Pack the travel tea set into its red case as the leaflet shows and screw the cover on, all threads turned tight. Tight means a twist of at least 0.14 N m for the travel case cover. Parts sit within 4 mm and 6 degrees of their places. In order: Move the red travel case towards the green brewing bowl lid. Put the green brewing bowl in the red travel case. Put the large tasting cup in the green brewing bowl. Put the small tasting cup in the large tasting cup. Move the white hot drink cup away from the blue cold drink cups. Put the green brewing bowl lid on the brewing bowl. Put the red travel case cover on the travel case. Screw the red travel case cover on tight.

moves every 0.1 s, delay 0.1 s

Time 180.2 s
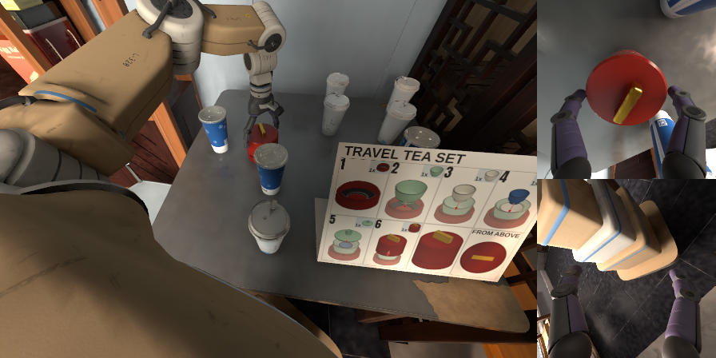C552 R577643217436575515574556537126t500426646i500574647e611572158 L494611386500600500445500417122t500570646i500431647e460527347

L499498499500470500500
L498499499500489500500
hold
L499499498
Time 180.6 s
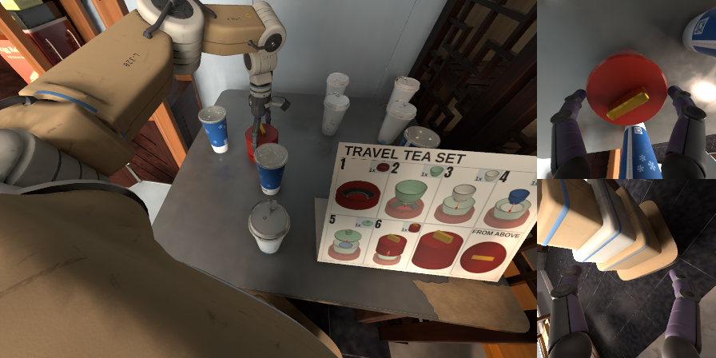C552 R577643217436575515574556537126t500426646i500574647e611572158 L494611387500600500469500405122t500570646i500431647e460528347

Lt500495500i500504500
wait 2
Lt500498500i500503500
Lt500498500i500503500
Lt500498500i500503500
Lt500497500i500500499
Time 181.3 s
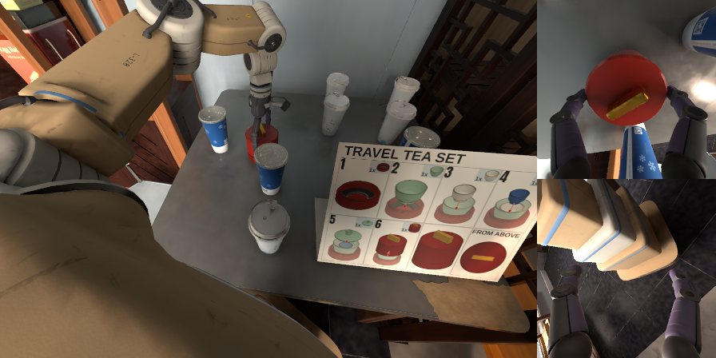C552 R577643217436575515574556537126t500426646i500574647e611572158 L494611386500600500468500405110t500563646i500437647e460528347

Lt500499500
Lt500488502i500520502
Lt500474501i500541500
Lt500463499i500556494
L499500499
L499502499500503500500t500462498i500556493
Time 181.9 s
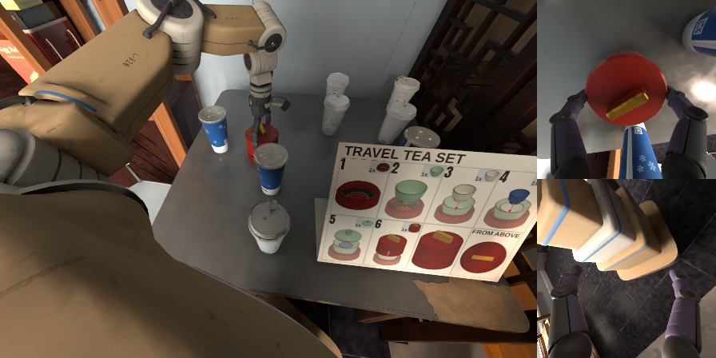C552 R577643217436575515574556537126t500426646i500574647e611572158 L494611386500600500468500405105t500560647i500439647e460528347

L499502499500521500500
L499502499500540500500
L499502499500550500500
L499502500500551499500
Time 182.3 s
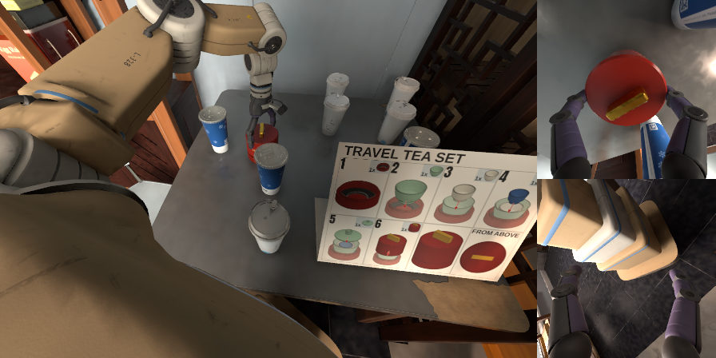C552 R577643217436575515574556537126t500426646i500574647e611572158 L494611387499600500429500430104t500560647i500439647e460526347

L499502500500552500500
L499502499500552500500
L499502499500551500500e503500499
L499502499499551500500
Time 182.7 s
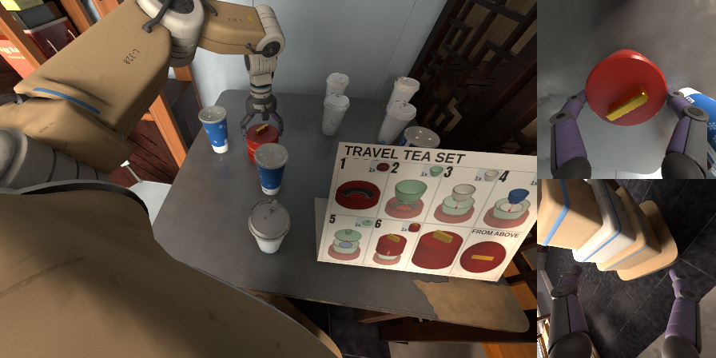C552 R577643217436575515574556537126t500426646i500574647e611572158 L494611387500600500400500498104t500560647i500439647e460524346

L500502499500551500500e503503500
L500502499500551500500
L499502499500552500500e503504500
L499502498499552500500
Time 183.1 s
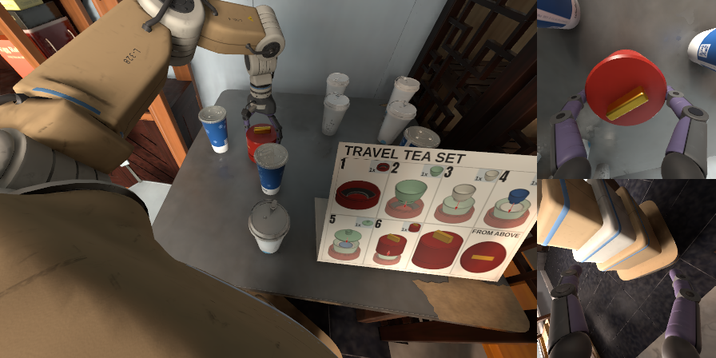C552 R577643217436575515574556537126t500426646i500574647e611572158 L494611387500600500425500566104t500560647i500439647e460524346

L499502498499551500500e502505501
L499502498500551500500
L499502498500552500500e500503501
L499502498499552500500
